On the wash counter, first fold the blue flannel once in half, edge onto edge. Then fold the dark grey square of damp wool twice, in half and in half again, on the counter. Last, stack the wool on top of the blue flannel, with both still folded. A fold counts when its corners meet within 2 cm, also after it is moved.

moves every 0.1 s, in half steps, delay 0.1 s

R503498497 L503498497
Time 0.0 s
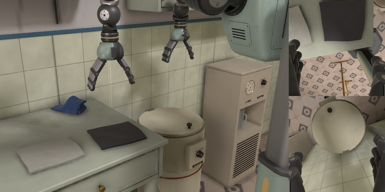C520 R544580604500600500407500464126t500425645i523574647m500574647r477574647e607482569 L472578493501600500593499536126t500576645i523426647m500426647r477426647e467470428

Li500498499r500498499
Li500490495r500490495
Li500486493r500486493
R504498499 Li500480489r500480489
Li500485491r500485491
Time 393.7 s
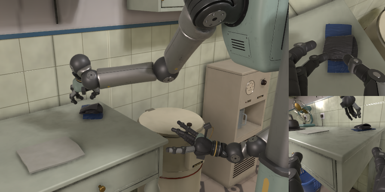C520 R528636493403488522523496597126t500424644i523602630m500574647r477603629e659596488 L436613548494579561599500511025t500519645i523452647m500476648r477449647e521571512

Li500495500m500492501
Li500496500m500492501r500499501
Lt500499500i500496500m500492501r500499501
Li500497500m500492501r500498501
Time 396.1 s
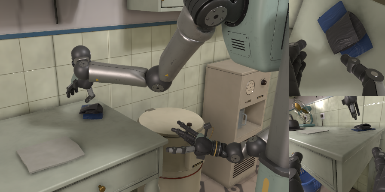C520 R528636493403488522523496597126t500424644i523602630m500574647r477603629e659596488 L432614547489592539582530452065t500516645i523436647m500434648r477430647e513578500

L492508497493526522500i500498500m500497500
L490516495497526524500t500499500i500498500m500497500e488528444
L486522496501528526500i500498500m500496499r500498500
L485528497501528526500i500498500m500496499
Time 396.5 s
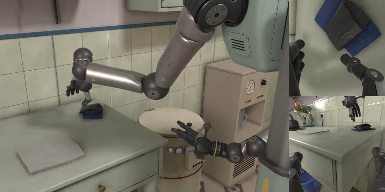C520 R528636493403488522523496597126t500424644i523602630m500574647r477603629e659596488 L429618547481590538564541435068t500516645i523433647m500430647r477427646e510583488

L485532497500528524500i500498500m500496499r500498500
L485534497501524523500t500499499i500498500m500497499r500497499
L492522499502516514500i500498500m500497499
Lt500499499i500497500
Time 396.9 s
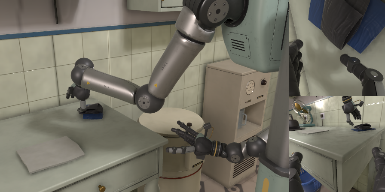C520 R528636492403488522523496597126t500424644i523602630m500574647r477603629e659596488 L426624547474587542545549425071t500515644i523430647m500426646r477424646e504586471

L503496500i500497499
Li500497499
Lt500499500i500496499
Li500497499
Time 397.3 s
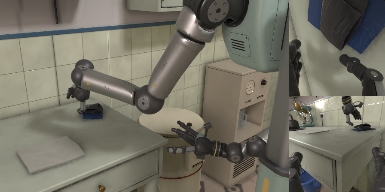C520 R528636493403488522523496597126t500424644i523602630m500574647r477603629e659596488 L426624547474587542544550425072t500514643i523426646m500424646r477424646e504586471

L500496497i500498499
Lt500500499i500499500
Lt500500499i500499500
L502496499
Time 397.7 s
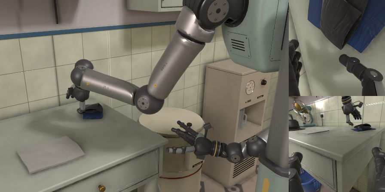C520 R528636493403488522523496597126t500424644i523602630m500574647r477603629e659596488 L426624547474587543545550426071t500513643i523424646m500424646r477424646e504586471

Lt500499500
hold
L502502499501500502500
L500508497501502502500
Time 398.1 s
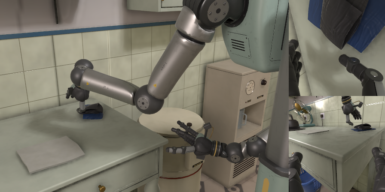C520 R528636493403488522523496597126t500424644i523602630m500574647r477603629e659596488 L426624547474587543545550426071t500513643i523424646m500424646r477424646e504586471

L500512497501506502500
L499512498504506502500
L500514500504506502500
L502514499504506502500
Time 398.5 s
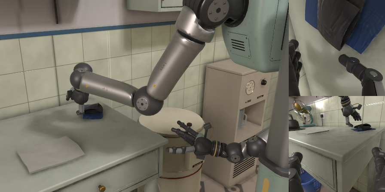C520 R528636493403488522523496597126t500424644i523602630m500574647r477603629e659596488 L425627547475586545541552425070t500512643i523424646m500424646r477424646e504586468

L500512500
L501512502501502502500
L501512504503502503500
L500512506
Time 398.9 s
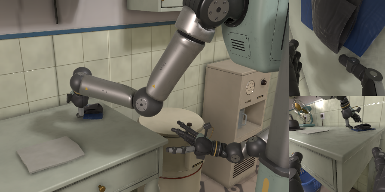C520 R528636493403488522523496597126t500424644i523602630m500574647r477603629e659596488 L425631547475585547539553425070t500512643i523424646m500424646r477424646e503586466

L500508506503500500500
L499504508503500500500
L499500511t500500499
L499500514501500502500t500501499
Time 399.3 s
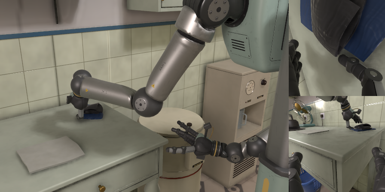C520 R528636492403488522523496597126t500424644i523602630m500574647r477603629e659596488 L424632549475584549538555426069t500511642i523424646m500424646r477424646e502586466

L499498517503500503500t500503499
L500496516505500503500
L502494514505500503500t500503499
L504490510505500503500t500501499
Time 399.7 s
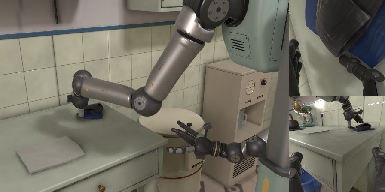C520 R528636493403488522523496597126t500424644i523602630m500574647r477603629e659596488 L423632553474582551537557427071t500513641i523424646m500424646r477424646e502586466

L505486506508500503500t500499500
L507484502510500505500t500499502
L509484498510500505500
L510484499510498505500
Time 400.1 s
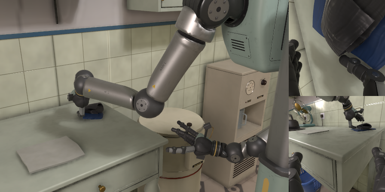C520 R528636493403488522523496597126t500424644i523602630m500574647r477603629e659596488 L424629554471578556535563431071t500513642i523424646m500424646r477424646e505588464

L510486499510496505500
L513488500511496506500
L513490500510496505500
L509494498
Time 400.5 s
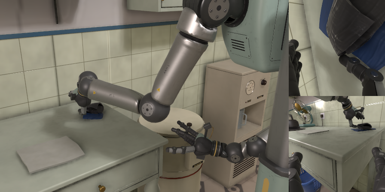C520 R528636493403488522523496597126t500424644i523602630m500574647r477603629e659596488 L426627554467572561535569437071t500513643i523424646m500424646r477424646e509590461

hold
hold
hold
hold
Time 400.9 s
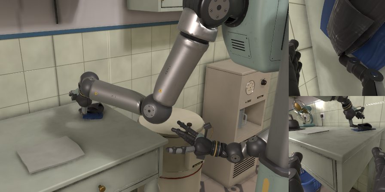C520 R528636493403488522523496597126t500424644i523602630m500574647r477603629e659596488 L426627554466572561535570437071t500513643i523424646m500424646r477424646e510590461

L504498499
hold
hold
hold
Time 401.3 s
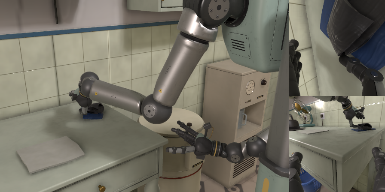C520 R528636493403488522523496597126t500424644i523602630m500574647r477603629e659596488 L426627554466572561535570437071t500513643i523424646m500424646r477424646e510590461

L496502498497500500500
L490506495496500498500
L486504493493500495500
L485502495490502495500
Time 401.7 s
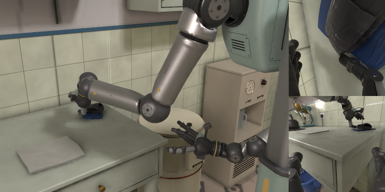C520 R528636493403488522523496597126t500424644i523602630m500574647r477603629e659596488 L424629553468574558536567435071t500513643i523424646m500424646r477424646e507589462

L483500496488504495500
L483498496483506493500
L483494499481508490500
L486492502478508490500
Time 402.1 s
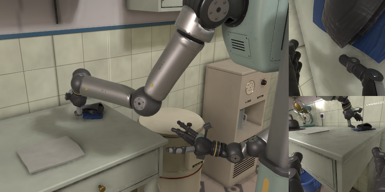C520 R528636493403488522523496597126t500424644i523602630m500574647r477603629e659596488 L420629553474582551536557426071t500513643i523424646m500424646r477424646e499584468

L489488502477508488500
L491486502478508490500
L496488501486506493500
hold
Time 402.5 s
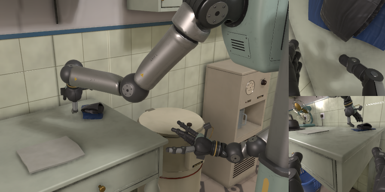C520 R528636493403488522523496597126t500424644i523602630m500574647r477603629e659596488 L418628553483590539536543417071t500513643i523424646m500424646r477424646e491576477

hold
L504498499
hold
hold
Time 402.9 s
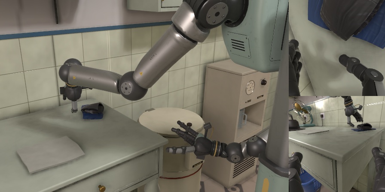C520 R528636492403488522523496597126t500424644i523602630m500574647r477603629e659596488 L418627553483591539536542417071t500513643i523424646m500424646r477424646e491576477

hold
L503498500
hold
hold
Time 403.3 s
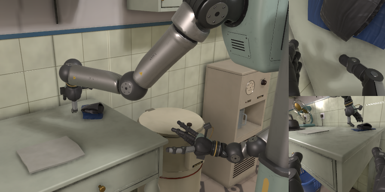C520 R528636493403488522523496597126t500424644i523602630m500574647r477603629e659596488 L418628553483591539536542417071t500513643i523424646m500424646r477424646e491576477

hold
Li500499499r500501500
Li500508503m500508503r500508503
Lr500508503
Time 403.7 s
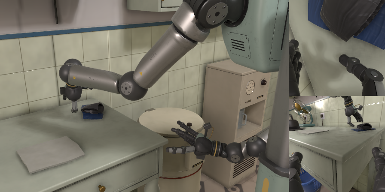C520 R528636493403488522523496597126t500424644i523602630m500574647r477603629e659596488 L418628553483591539536542417070t500513643i523425646m500425646r477426646e491576477

Li500508503m500508503r500508503
Li500508503m500508503r500508503
Li500508502m500508502r500508502
Li500507502r500507502
